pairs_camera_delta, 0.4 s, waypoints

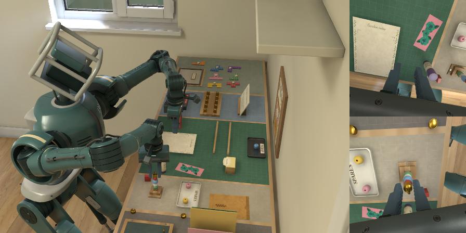R -75 217 1529, 1 84 54, -100 2 -2, 22. L 4 47 1659, 1 84 54, -18 53 -83, 27. Base. Camera 1104, -2 -84 -54

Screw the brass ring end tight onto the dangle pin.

R: position x=+0 y=+0 z=+0 rotation rx=+0.0 ry=-18.4 rz=-11.8 | L: position x=+0 y=+0 z=+0 | base forward=+0 left=+0 turn_left=+0.0
